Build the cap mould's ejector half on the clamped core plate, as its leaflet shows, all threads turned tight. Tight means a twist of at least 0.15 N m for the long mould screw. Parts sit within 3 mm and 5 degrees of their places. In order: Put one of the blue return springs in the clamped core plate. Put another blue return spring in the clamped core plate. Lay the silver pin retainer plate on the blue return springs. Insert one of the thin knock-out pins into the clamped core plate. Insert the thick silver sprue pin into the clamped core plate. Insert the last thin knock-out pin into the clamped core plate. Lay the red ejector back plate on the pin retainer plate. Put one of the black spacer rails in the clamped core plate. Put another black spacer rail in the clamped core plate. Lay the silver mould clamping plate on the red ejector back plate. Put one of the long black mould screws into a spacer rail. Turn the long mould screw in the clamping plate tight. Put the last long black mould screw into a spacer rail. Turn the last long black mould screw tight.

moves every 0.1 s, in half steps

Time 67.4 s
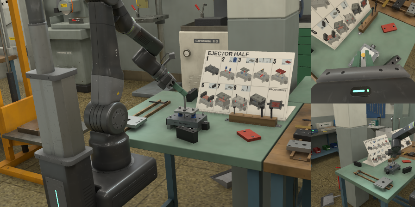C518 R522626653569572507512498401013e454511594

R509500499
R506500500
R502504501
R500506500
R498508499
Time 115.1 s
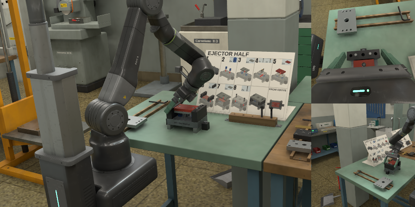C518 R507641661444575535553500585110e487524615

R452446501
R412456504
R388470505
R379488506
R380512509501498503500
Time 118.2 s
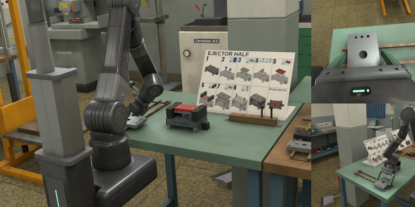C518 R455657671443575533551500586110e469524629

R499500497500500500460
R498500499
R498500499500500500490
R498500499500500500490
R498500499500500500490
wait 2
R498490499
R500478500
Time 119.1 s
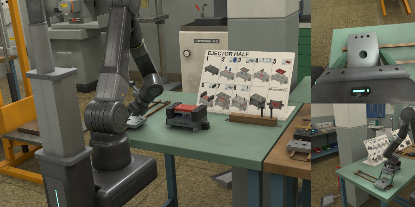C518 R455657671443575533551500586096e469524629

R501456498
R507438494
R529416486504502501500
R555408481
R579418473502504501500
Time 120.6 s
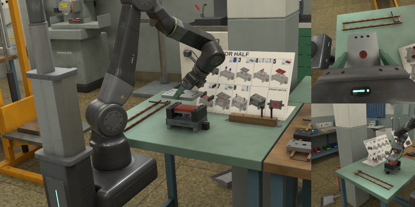C518 R520625650444575536554500584096e485520605

R583520470
R549528480500498500500
R521528491
R504516500
R500504500
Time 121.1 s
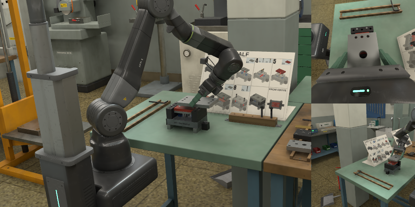C518 R532633646443575534552501585096e497527607

R499496497
R499494497502500501500
hold
hold
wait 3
R496490499
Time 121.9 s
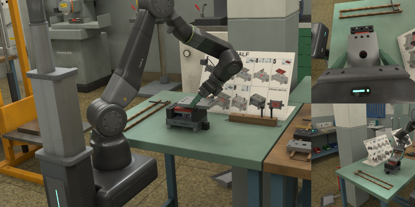C518 R532634646443575534552500585096e498527607

hold
hold
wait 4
R484492509
R469494518501500503500
R459494522
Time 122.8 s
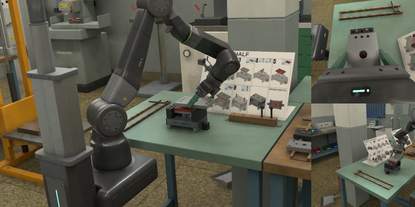C518 R529634648443575535552500585096e496526608

R461494521
R465496518502500501500
R470498516
R484500509
R493502502
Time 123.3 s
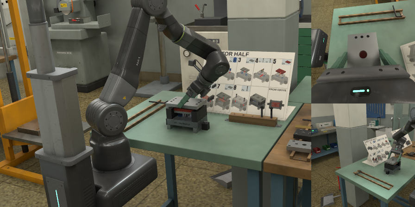C518 R520635653443574535552500585096e492525610

R498504499
R499506497
R499504497
hold
R498494499502500501500
hold
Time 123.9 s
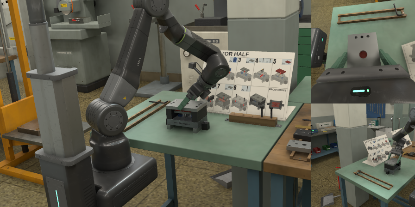C518 R520638653443574535552500585096e493526611

R499492497
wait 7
R499492497500500500514
R498498499
hold
hold
R498500499
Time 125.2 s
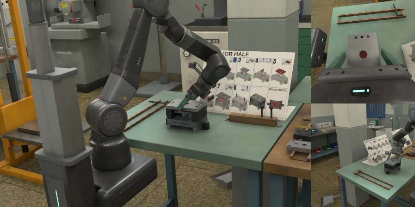C518 R520638653443574535552500585110e493526611

hold
hold
R499496497
R509476493501498498500
R527458487501494496490
R558454478500482489500
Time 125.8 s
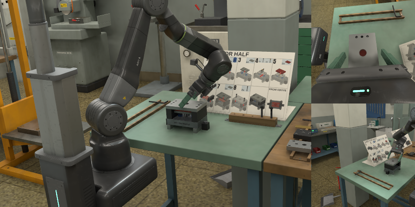C518 R523633652443575534550499586110e493525609

R590462473500466478477
R611480470499450470500
R619498472499438465465
R617512475499434463500
R616518479501432464486
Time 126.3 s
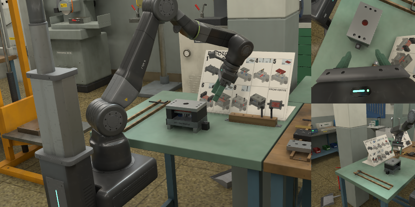C518 R553629645455589509503491600075e502531613

R618522480504428463500
R621522481506426464486
R625522483509426465500
R627522483511428468488
R620520485511436472500
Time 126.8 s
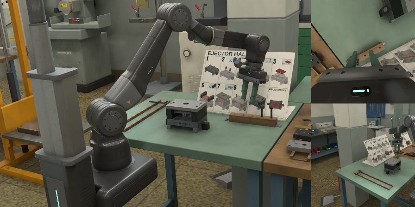C518 R584634641482598496443493582037e514542618

R608518487510444476495
R583514492507458481500
R553510495507474488500
R524504499505488493500
R505500498501496496500
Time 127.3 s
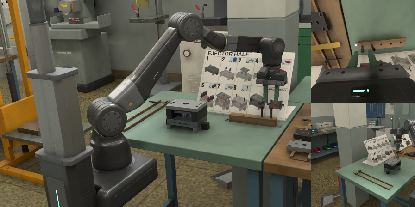C518 R608639638499600500415499553030e523550617

hold
hold
hold
R498510499
R500522500500498500500
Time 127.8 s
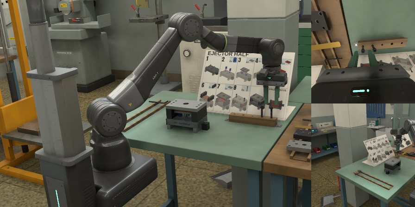C518 R608640638500600500415500552030e523550617

R500524500
R498518499
R496510499
hold
hold
R497498501501500498470
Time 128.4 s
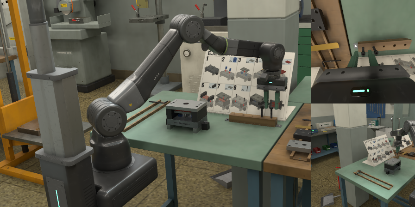C518 R608644638500600500414500551030e524552617

hold
hold
hold
hold
hold
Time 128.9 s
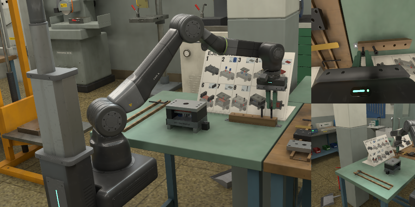C518 R608644638500600501414500551012e524552617

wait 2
R496486499
R496474499
R498460499
R496454500500498500500
R480454501499488502500
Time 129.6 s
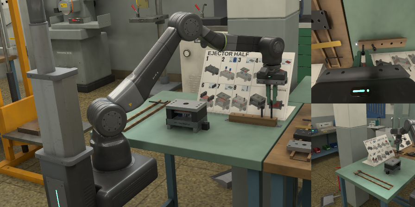C518 R608637638500600501414500551012e522549617

R460460504499474502500
R433464506499454502500
R406464508499436502500
R393462509499426502500
R389464510500420504500
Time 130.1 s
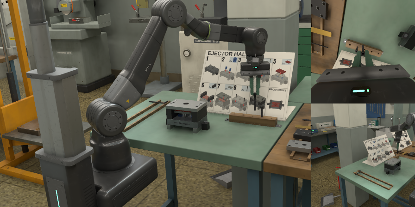C518 R591628640499600500401499512012e506535614

R389468510500418504500
R386468511501418503500
R386468511502416501500
R387468509502414501500
R389472510502414501500
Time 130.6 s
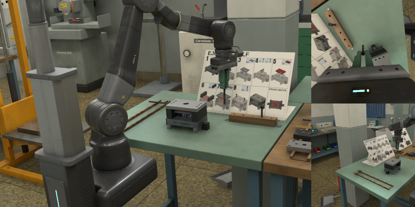C518 R558618642498600499427498431012e482520608

R390474511502414501500
R402480509502420501500
R415490507502432501500
R439504506502452501500
R466512504502470501500
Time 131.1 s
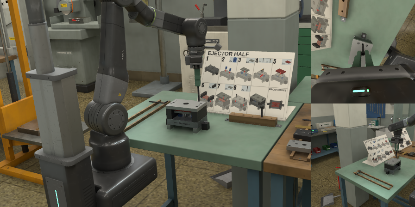C518 R533615644499600500486499401012e465514600

R487512501500486500500
R496508500
hold
R498500499
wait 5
R501500498
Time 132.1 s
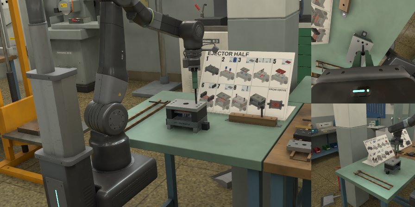C518 R531617645499600499492499400012e464514600

hold
hold
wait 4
R502498501
R506498500
R509500499
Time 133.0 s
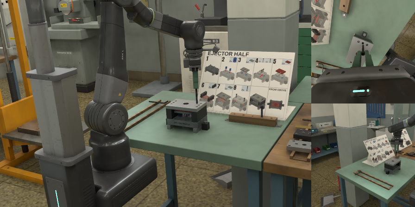C518 R532617645499600499492499400012e465514601

R510500497
R507502498501500498500
R503504499
R498506499
R496506499
